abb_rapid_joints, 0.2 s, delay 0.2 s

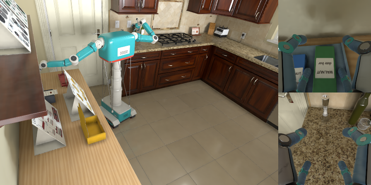R joints -41 68 84 131 -91 81 -24, 276 -559 357, 79 -14 -60, -54 -62 -57, 89, tips 0 -51 123, 52 0 123, 0 52 123, -52 0 123. L joints -7 63 44 41 -140 39 -36, 181 995 59, 27 73 -62, 82 16 55, 90, tips 0 52 123, 52 0 124, 0 -52 124, -52 0 124. Torso joints 478. Base. Camera -1666 1384 1029, 55 -63 -55, -71 -70 9
T_ROB_R: MoveAbsJ [-41.4,68.1,84.1,130.6,-91.4,81.3,-23.8], vmax, fine, tool0;
T_ROB_R: g_MoveTo 89.4;
T_ROB_R: Set_thumb [0.0,-51.3,122.8];
T_ROB_R: Set_index [51.5,0.0,123.0];
T_ROB_R: Set_middle [0.0,51.5,123.0];
T_ROB_R: Set_ring [-51.5,0.0,123.0];
T_ROB_L: MoveAbsJ [-7.1,63.3,43.5,40.6,-140.5,39.0,-35.8], vmax, fine, tool0;
T_ROB_L: g_MoveTo 89.9;
T_ROB_L: Set_thumb [0.0,51.6,123.1];
T_ROB_L: Set_index [51.7,0.0,123.6];
T_ROB_L: Set_middle [0.0,-51.7,123.6];
T_ROB_L: Set_ring [-51.7,0.0,123.6];
Set_torso [478.1];
Set_base [0.0,0.0,0.0];

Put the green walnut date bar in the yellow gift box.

T_ROB_R: MoveAbsJ [-41.4,68.0,84.0,130.5,-91.4,81.3,-23.9], vmax, fine, tool0;
T_ROB_R: g_MoveTo 89.5;
T_ROB_R: Set_thumb [0.0,-52.3,123.4];
T_ROB_R: Set_index [51.8,0.0,122.6];
T_ROB_R: Set_middle [0.0,51.8,122.6];
T_ROB_R: Set_ring [-51.8,0.0,122.6];
T_ROB_L: MoveAbsJ [-5.6,62.9,42.5,37.8,-139.8,36.7,-37.5], vmax, fine, tool0;
T_ROB_L: g_MoveTo 62.1;
T_ROB_L: Set_thumb [0.0,37.7,123.2];
T_ROB_L: Set_index [37.7,0.0,123.6];
T_ROB_L: Set_middle [0.0,-36.3,123.6];
T_ROB_L: Set_ring [-37.7,0.0,123.6];
